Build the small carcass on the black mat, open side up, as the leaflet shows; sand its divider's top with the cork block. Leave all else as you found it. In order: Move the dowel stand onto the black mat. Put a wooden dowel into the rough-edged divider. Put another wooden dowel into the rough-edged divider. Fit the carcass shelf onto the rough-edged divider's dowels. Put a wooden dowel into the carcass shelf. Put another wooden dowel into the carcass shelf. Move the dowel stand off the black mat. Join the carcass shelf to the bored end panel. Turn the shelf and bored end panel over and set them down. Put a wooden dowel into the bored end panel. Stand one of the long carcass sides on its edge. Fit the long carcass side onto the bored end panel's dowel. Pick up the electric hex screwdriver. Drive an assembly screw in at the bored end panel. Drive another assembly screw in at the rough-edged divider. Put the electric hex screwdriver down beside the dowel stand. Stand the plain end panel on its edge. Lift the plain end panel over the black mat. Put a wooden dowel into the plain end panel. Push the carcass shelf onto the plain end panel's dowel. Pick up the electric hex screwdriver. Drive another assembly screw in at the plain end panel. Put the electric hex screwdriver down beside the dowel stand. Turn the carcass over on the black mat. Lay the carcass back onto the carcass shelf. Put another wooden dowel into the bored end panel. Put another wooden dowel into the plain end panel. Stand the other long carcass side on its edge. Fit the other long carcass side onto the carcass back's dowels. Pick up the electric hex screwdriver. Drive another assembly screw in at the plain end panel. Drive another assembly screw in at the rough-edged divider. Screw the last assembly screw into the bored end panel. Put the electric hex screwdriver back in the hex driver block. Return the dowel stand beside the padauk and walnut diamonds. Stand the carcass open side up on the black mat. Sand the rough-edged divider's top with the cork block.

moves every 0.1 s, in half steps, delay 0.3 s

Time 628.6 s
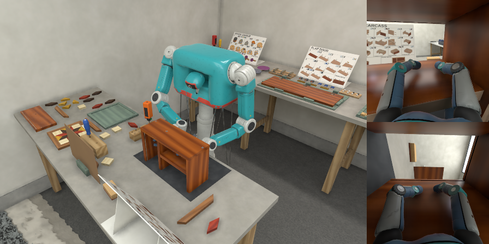C531 R452712553428498431453428551032t500478621i524500622m500523622r477500622e455695651 L487714523417493445465429562041t500527623i527500623m500472623r472500623e591709594

R552496555500474500500e467512549 L578466549486518490500
R550492563500460500500t500498501i502500501m500502501e439502561 L554432533473532478500
R524480558500448500500t500498501r499500501e406480568 L534414521468538473500
R499468553498444499500t500497501i502500501m500502501r498500501e383456567 L523410516468540473500
R490472537498460499500 L513434512476528481500
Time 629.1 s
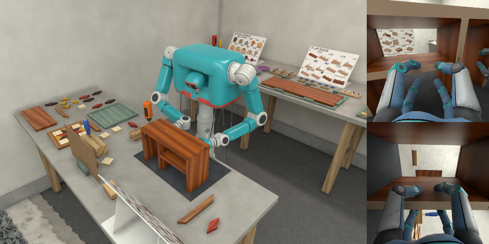C531 R464712565440499420445428543035t500476622i525500622m500525622r475500622e447698663 L507710536412495454467436570041t500527623i527500623m500472623r472500623e619699594

R494488515500482500500 L505472503489512493500
R501496502m500501500 L502494501
Rt500499500
L500498500
hold
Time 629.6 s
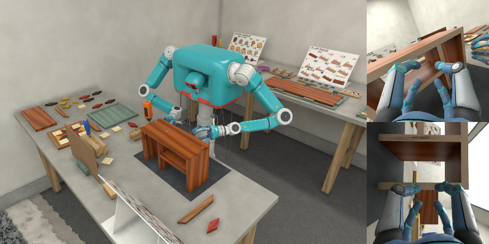C531 R465707575469499405434428522040t500473623i527500623m500527623r473500623e430691673 L511695540403503476477457587041t500527623i527500623m500472623r472500623e632685571

hold
Le498504508
Le497504510
Le497504510
Le497506510
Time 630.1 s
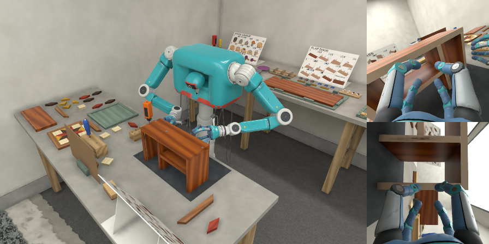C531 R466707574469499405434428522041t500473623i527500623m500527623r473500623e430691673 L511695540403503476477457587041t500527623i527500623m500472623r472500623e632685571

Le496506514
R494484509509494498500t500491500i509500500m500509500r490500500 L505474503489510493500e509486490
R485458527524482496500t500488500i513500500m500512500r487500500 L516430508474530479500e531436438
R481438534539478494500 L523392516461548469500e545376384
R482432530550486490500e422406488 L524372527452562463500e543324350
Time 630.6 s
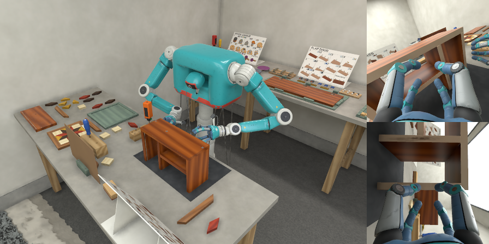C531 R466707575470500405434428521042t500472623i527500623m500528623r473500623e428690673 L511695539403503476477457587041t500527623i527500623m500472623r472500623e632685571

R486434523556494492500m500503500e439402464 L522370533448568460500e530304353
R486438521558496492500i501500500e450400454 L515396529452566461500e505332384
R486440523556498492500e459394452 L507430520458558464500
R485444525556498492500e468388457 L502454507464546472500
R485446525558498492500 L505466495469538475500
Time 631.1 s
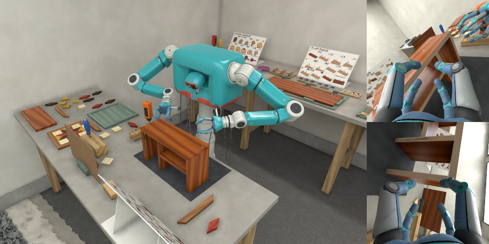C531 R461692582483541410428433483065t500461623i540500623m500539623r460500623e409665670 L516675541403523503500486599041t500527623i527500623m500472623r472500623e639654546

R479446532560498493500e483404479 L504468491467540475500
R468448545562496491500e483412502 L501468490464542472500
R458454559565494490500e485420517 L499470487464542470500
R448464571561494489500 L498472483464540470500
R442476580557494488500 L499474481466540473500
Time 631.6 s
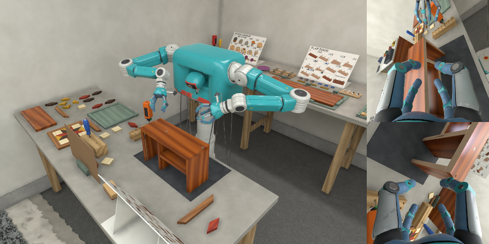C531 R456678591489582444425456450065t500461623i540500623m500540623r460500623e402636663 L517665542421554530543513589041t500527623i527500623m500472623r472500623e629637532

R445484575550494490500 L499474481466542473500
R455488563541496492500 L497474481462542470500
R472494538526498496500 L495476480461544469500
R490498516511500499500 L495476480461546469500
L495474480461546469500
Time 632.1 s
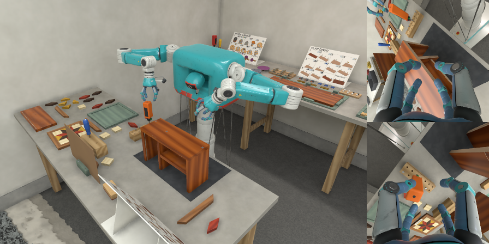C531 R442671611499600492427494432065t500461623i540500623m500540623r460500623e399625674 L517659537454583532579522558041t500527623i527500623m500472623r472500623e610630518

L496474483461544469500
R500498500 L498478485466540473500e437446490
L499482487473532478500e463432499
L502488492481518487500e479458501
hold
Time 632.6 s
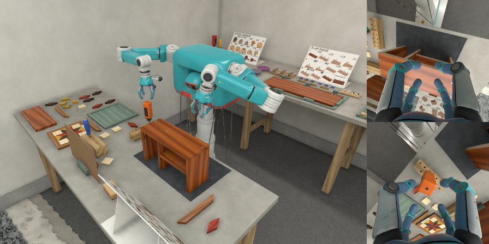C531 R439670615500600500427500432065t500461623i540500623m500540623r460500623e399624675 L516654531491599510599508512041t500527623i527500623m500472623r472500623e587624511

L500498500500502500500
hold
L501496502500500500500
hold
hold
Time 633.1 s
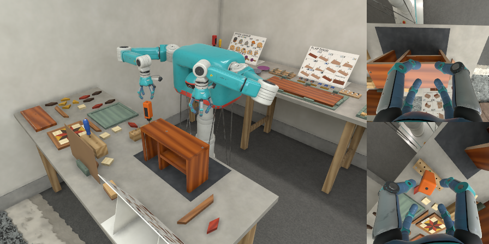C531 R439670615500600500427500432065t500461623i540500623m500540623r460500623e399624675 L516652529500600500600500499041t500527623i527500623m500472623r472500623e584618511

hold
R499504502500490500500t500501500i498500500m500498500r502500500
R497512503498482499500t500505500i492500499m500492499r508500499
R497520505496474499500t500502500i496500500m500496500r504500500
R496524507496470501500i499500500m500499500r501500500
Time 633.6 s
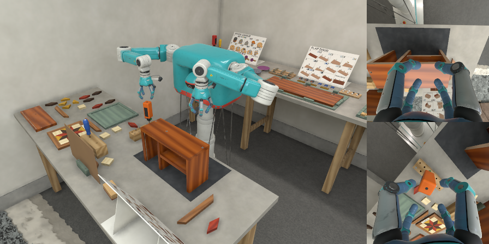C531 R439671615500600500429500430065t500461623i540500623m500539623r460500623e399625675 L516652529500600500600500499041t500527623i527500623m500472623r472500623e584618511

R495526505496468501500i503500501m500503501r497500501
R495530505496468499500
R497546503498480499500m500502500
R500564500
R502572499
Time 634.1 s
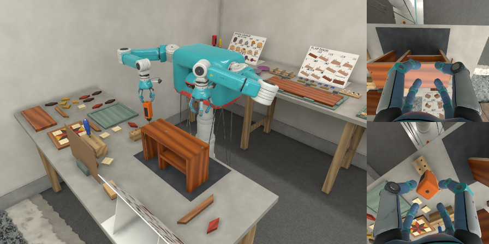C531 R438678616501600497451498413061t500463623i537500623m500537623r463500623e399630679 L516652529500600500600500499041t500527623i527500623m500472623r472500623e584618511

R502570499t500502501i497500500m500497500r503500500
R502558499t500506499i489500497m500490498r511500497
R504544501t500502500i497500499m500497500r503500499
R502528501t500508498i488500497m500488497r512500497
R502518501t500499501i503500501m500503501r497500501
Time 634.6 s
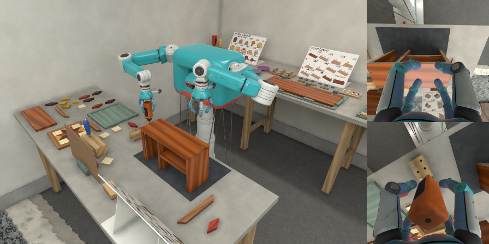C531 R438697615501600497453498412056t500465623i535500623m500535623r465500623e399641679 L516652529500600500600500499041t500527623i527500623m500472623r472500623e584618511

Ri504500501
R501502502t500496501
hold
hold
hold
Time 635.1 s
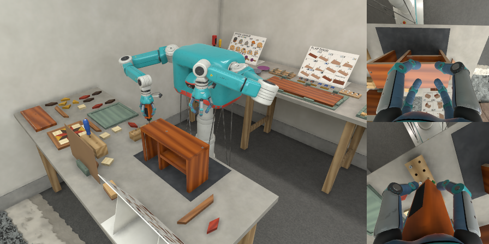C531 R438701615501600496453497412054t500466623i533500623m500534623r467500623e400643679 L517652529500600500600500499041t500527623i527500623m500472623r472500623e584618511

hold
hold
hold
hold
R499500502t500502500i498500500m500497500r502500500
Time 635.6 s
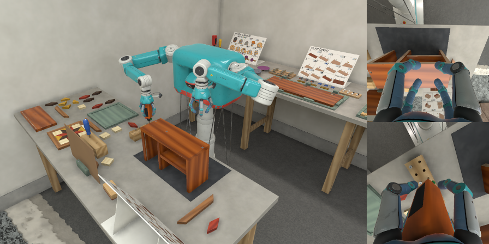C531 R438701615501600496453497412056t500465623i535500623m500535623r466500623e400643679 L517652529500600500600500499041t500527623i527500623m500472623r472500623e584618511

R499498502t500505500i495500500m500495500r504500500
Rm500495500r504500500
Rt500505500i495500500m500495500r504500500
Rt500505500i495500500m500495500r504500500
Rt500505500i495500500m500495500r504500500
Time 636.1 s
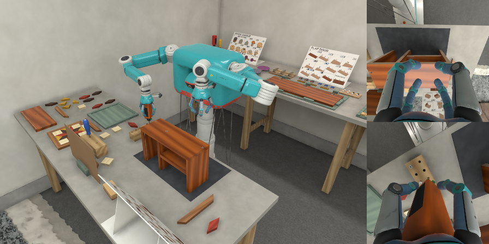C531 R437701615501600496453497412048t500469623i531500623m500531623r469500623e400643679 L516652529500600500600500499041t500527623i527500623m500472623r472500623e584618511

Rt500505500i495500500m500495500r504500500
Rt500500499i501500500m500495500r504500500
Rt500499500i501500500m500500499r504500501
Rm500500499r504500500
Rt500509497i487500496m500487495r510500496
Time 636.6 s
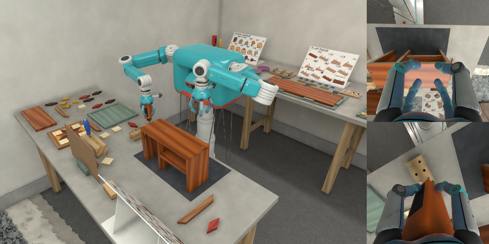C531 R438701615501600496454497411039t500474624i528500624m500526624r474500623e400643679 L517652529500600500600500499041t500527623i527500623m500472623r472500623e584618511

Rt500524489i467500483m500467483r529500483
Rt500534478i455500466m500455465r542500466
Rt500533478i455500465m500455464r542500465
Rt500532479i457500467m500457466r541500467
hold
